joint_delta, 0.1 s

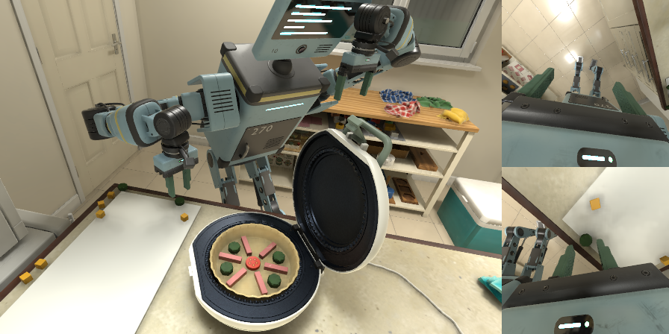R joints -37 72 81 140 -83 105 17, 265 -440 66, 2 0 -100, 28 -96 0, 42. L joints 157 29 -82 105 132 -105 84, 351 100 311, 0 0 -100, 0 -100 0, 110. Torso joints 392. Base. Camera 896 -635 571, -69 48 -55, 53 84 7

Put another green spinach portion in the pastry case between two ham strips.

R494490488506485494493500 L500500500500500500500500 B500500500
